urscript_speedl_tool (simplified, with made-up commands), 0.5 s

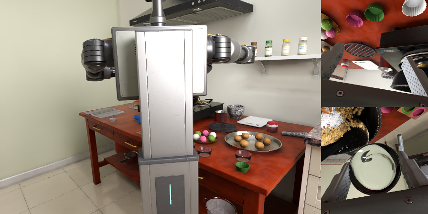R 150 180 1416, -75 66 2, -1 1 -100, 69. L 12 272 1297, 64 77 5, -7 0 100, 92. Base. Camera 451, -1 21 98, 100 4 0

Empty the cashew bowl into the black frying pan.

right: speedl(in_tool([0.079, 0.172, -0.125, 0.00, 0.18, -0.09]), a=5)
right: rq_move(104)
left: speedl(in_tool([0.000, 0.000, 0.000, 0.00, 0.00, 0.00]), a=5)
left: rq_move(43)
set_base([0.000, 0.000, 0.000])
